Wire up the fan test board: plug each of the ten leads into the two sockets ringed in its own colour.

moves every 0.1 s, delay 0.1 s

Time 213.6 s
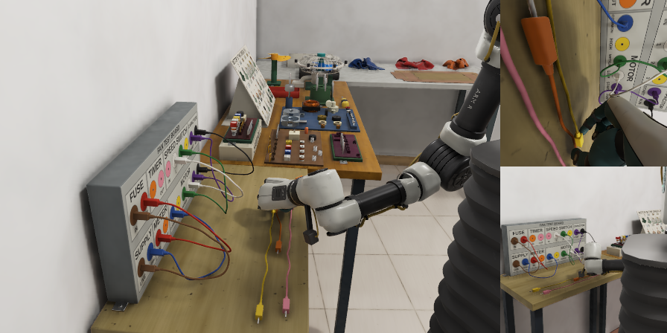C525 R518633471510564576401500513007t515531624i515563626m506543574r490540566l479539559e613594453

Rt500504500i500494500
Rt500504500i501494500
Rt500502500i500496500
Rt500505499i501492498m500500499
Rt501511497i502487496m500500497r500500497l500501498
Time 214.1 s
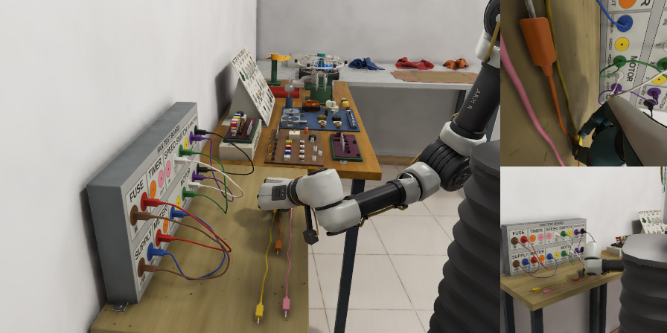C525 R517632471510564576401500513002t515534625i516558627m506543574r490540566l479539559e613594453

Rt502514496i503485495l501500497
Rm500500497r500500497l501501497
R501495499500498500500i502485495m500500497r500500497l501501498
R501488499500495500500m500500497r500500497l500500498
R501480498501490499500t501514496m500500497r500500497l500500498
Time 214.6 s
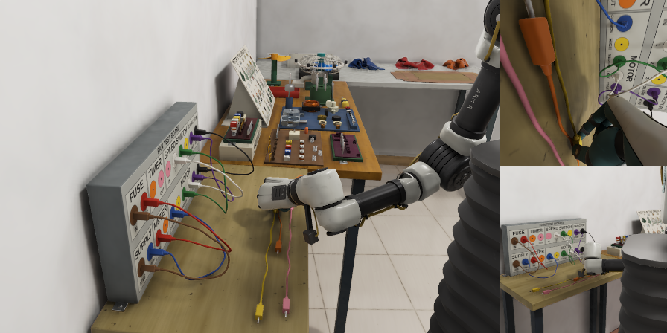C525 R517632471509564576401500512001t515534625i516556626m506543569r490540562l479540556e613594454

R502474496501485498500
R502475491501481497500m500500497r500501497l500501498
R501482486501479497500
R497490482501478497500m500500497l500501498
R494496479500478496500m500501498r499501498
